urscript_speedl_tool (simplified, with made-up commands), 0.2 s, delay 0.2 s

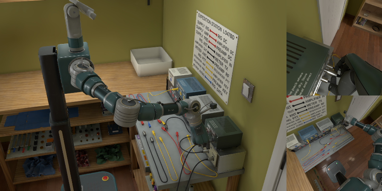R 292 908 1077, 27 87 42, 19 38 -91, 3, tips 18 34 106, 18 59 108, 6 45 63, -10 42 56, -22 41 51. Base. Camera 1031, -1 51 86, 100 1 0

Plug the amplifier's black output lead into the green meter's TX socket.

speedl(in_tool([0.006, 0.001, 0.003, 0.03, 0.04, 0.05]), a=5)
rq_move(255)
set_thumb([0.000, 0.000, 0.000])
set_index([0.000, 0.000, 0.000])
set_middle([0.000, 0.000, 0.000])
set_ring([0.000, 0.000, 0.000])
set_little([0.000, 0.000, 0.000])
set_base([0.000, 0.000, 0.00])
